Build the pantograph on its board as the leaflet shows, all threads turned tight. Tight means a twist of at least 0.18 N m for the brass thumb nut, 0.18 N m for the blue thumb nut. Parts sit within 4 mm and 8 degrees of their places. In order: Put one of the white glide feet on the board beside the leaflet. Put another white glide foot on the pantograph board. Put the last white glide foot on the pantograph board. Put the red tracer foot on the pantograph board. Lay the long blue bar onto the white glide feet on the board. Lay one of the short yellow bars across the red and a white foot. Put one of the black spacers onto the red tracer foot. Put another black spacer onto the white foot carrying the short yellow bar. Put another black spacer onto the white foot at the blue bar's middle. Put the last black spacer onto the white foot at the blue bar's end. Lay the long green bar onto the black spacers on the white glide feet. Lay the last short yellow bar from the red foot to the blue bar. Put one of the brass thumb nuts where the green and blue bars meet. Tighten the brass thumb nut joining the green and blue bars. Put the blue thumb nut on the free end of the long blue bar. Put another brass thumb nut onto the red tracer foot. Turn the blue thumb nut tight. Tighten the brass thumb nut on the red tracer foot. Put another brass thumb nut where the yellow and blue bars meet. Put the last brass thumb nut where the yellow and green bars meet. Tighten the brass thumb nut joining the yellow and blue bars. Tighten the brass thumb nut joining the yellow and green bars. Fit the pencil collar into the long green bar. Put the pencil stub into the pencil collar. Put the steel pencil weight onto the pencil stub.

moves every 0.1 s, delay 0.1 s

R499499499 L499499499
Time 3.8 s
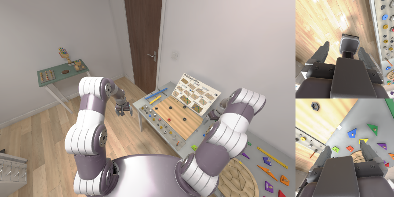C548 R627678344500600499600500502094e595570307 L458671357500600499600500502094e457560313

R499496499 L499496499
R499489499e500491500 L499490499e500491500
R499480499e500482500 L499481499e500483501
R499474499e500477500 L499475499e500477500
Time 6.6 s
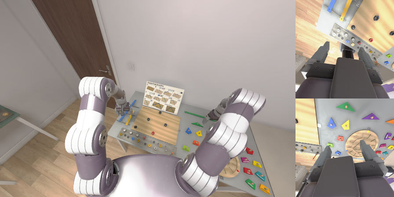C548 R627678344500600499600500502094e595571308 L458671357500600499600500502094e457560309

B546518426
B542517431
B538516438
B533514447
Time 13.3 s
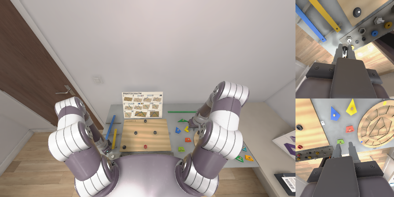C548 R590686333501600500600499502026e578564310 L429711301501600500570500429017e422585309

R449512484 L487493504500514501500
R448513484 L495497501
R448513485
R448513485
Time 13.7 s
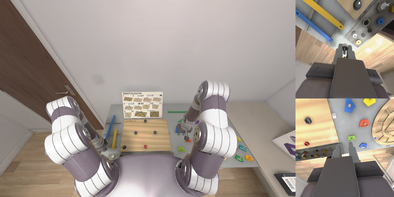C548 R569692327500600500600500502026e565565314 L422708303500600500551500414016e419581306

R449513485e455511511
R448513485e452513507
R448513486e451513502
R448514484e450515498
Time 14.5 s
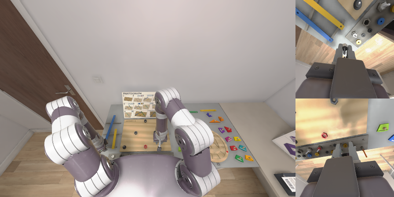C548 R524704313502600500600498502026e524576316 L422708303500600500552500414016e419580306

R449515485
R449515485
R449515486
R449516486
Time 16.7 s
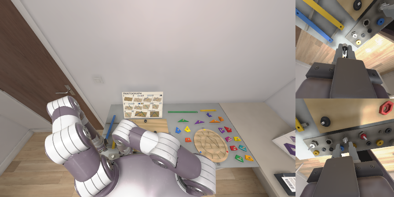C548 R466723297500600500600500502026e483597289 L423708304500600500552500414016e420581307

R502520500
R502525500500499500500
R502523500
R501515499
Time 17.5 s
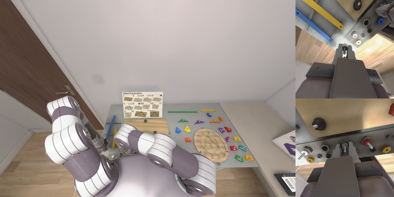C548 R467734297500600500600500503026e482608290 L423708304500600500552500414016e420581307

hold
hold
hold
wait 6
R501487499 L513500511
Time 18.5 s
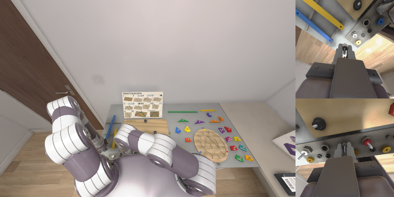C548 R467734297500600500600500503017e482608290 L423708304500600500552500414016e420580307

R503473501 L525502523
R511464508 L535503533
R521463517 L540504538
R531474526 L542505540
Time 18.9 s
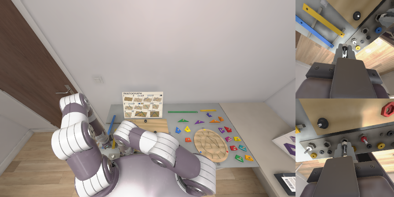C548 R468725298500600500600500503017e484599291 L431709312500600500552500414016e431581314

R537488532 L541505541
R540502534 L541506540
R541509534 L541507540
R540512534501501500500 L541508540
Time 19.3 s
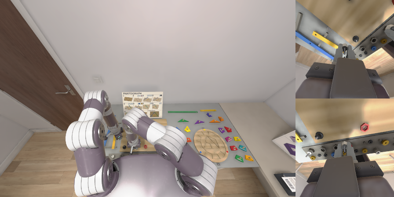C548 R481719310500600499600500503017e492593302 L447712328500600499552500414016e448584322

R540511534 L541508540
R541508535 L542509540
R541506535 L542509540
R541505536 L542510540
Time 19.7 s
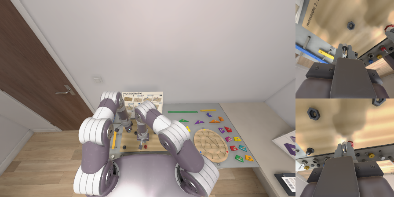C548 R497723324500600500600500502017e504597316 L463716345500600499552500414016e462591327

R541504536 L541510540
R541502536 L541510540
R540502534 L540510540
R532505527 L540510540
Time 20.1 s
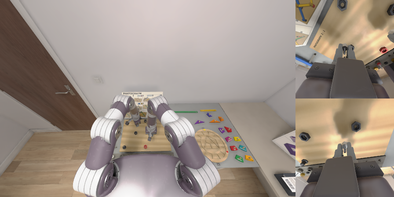C548 R513725339500600500600500502017e519599326 L480720361500600499552500414016e473601329

R522507518 L538510538
R512505509 L530511530
L520511520
L510507510
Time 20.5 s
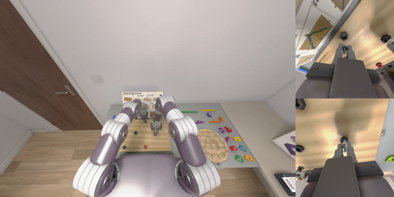C548 R522727347499600500600501502017e527602330 L494725376500600499552499414016e480617330

hold
hold
hold
hold
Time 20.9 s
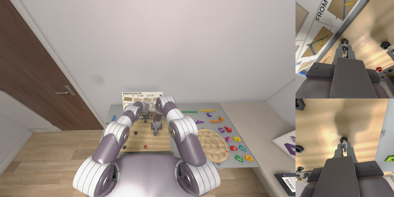C548 R522728347500600500600500502017e528602331 L497727379500600500552500414016e481623330

hold
R499499499 L499499499
hold
R499499499
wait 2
R499503500 L499503498
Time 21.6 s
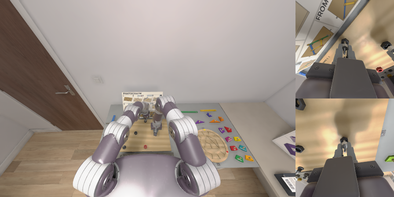C548 R522728347500600500600500502017e528602331 L497727379500600500552500414016e481623330

R498507500500499500500 L500508498
R498511500 L500513498
R499513499 L500514499
R500509499 L499510499
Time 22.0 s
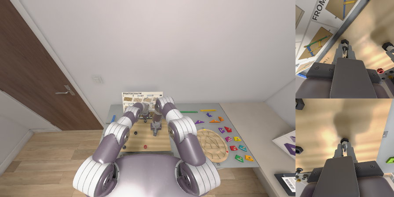C548 R522730348500600500600500503017e527605331 L497730379500600500552500414016e481627330

L499504498
hold
hold
R500500499500500500511 L500499498500500500511
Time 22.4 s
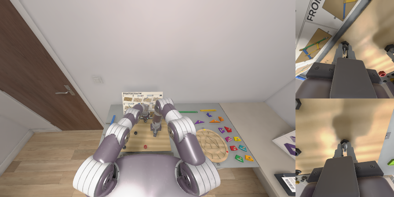C548 R522733348500600500600500503017e527607331 L497733379500600500552500414016e480630329

hold
hold
hold
hold
hold
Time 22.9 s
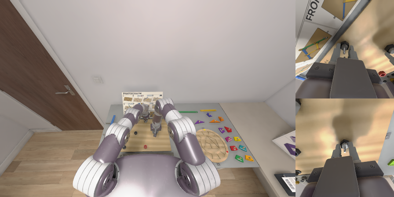C548 R522733348500600500600500503028e527607331 L497733379500600500552500414027e480630329

L499478499
R500496499 L498461496
R500479499 L490463484
R499463496 L479479467
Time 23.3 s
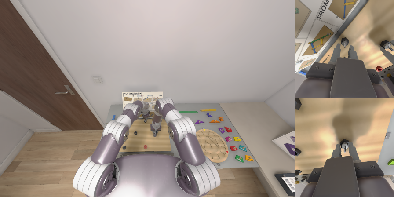C548 R522732347500600500600500503028e527607331 L497724378501600501552501414027e481620330

R491466482 L473489458
R483481465 L471495456
R478492455 L470497455
R477497452 L470497456
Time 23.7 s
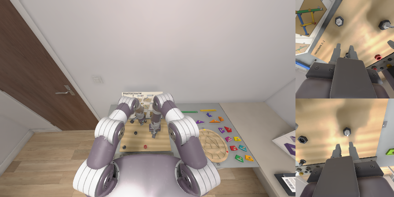C548 R517721339500600500600500503028e524595327 L486720362501600501552501414027e477603329

R477501451 L470498456499501501500
R478503453 L471499456
R481504462 L472499455
R487504472 L472500456
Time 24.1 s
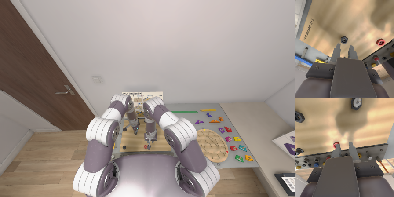C548 R508721320500600500600500503028e512593318 L474719344500600501551501414027e471595326

R493502484 L471501456
Re492501501 L471502457e478499501
R500500498 L472503457
L473505458
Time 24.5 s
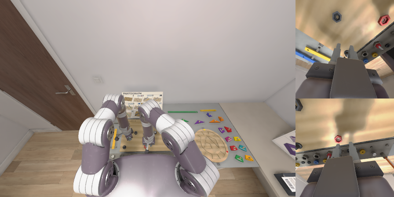C548 R506722315500600500600500503028e506594315 L462720326500600500551500414027e463592325

L478504465
R501499499 L484503474
L492501486
L498500494
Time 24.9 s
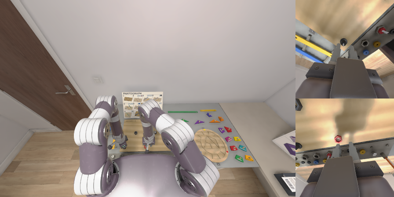C548 R506722315500600500600500503028e506595315 L454722313500600500551500414027e454595324

hold
hold
hold
hold
hold
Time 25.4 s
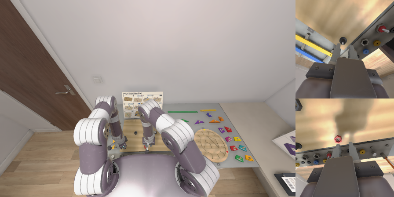C548 R506722315500600500600500503028e506595315 L453722313500600500551500414027e453595324

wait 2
B497503500
B490513500
B480526500
B472537500
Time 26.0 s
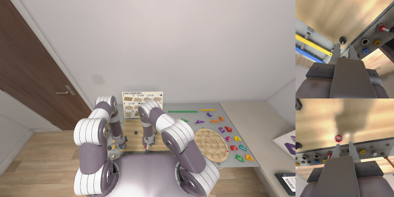C548 R505722314499600500600501503028e504595313 L452722312499600500551500414027e451595322

B468541501
B468540501
B474532500
R504500502500500500500 B485520500
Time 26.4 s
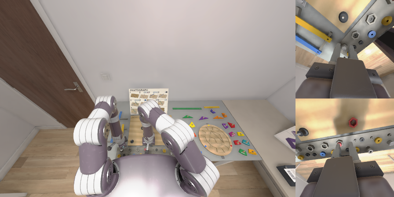C548 R507722315500600500600500503028e507595315 L454722313500600500551500414027e454595325

hold
hold
R502501503
hold
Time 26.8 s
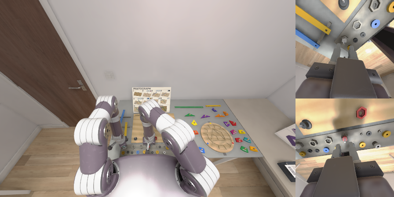C548 R507722315500600500600500503028e507595315 L454722313500600500551500414027e454595324

hold
hold
hold
hold
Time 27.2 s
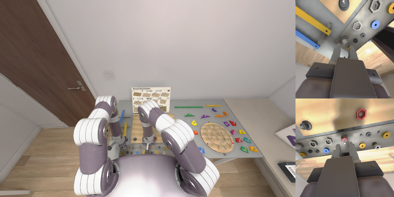C548 R506722315500600500600500503028e506595315 L453722313500600500551500414027e453595324

hold
hold
R501510500500501500500 L501510500500498500500
R501521500 L501522500500497500500
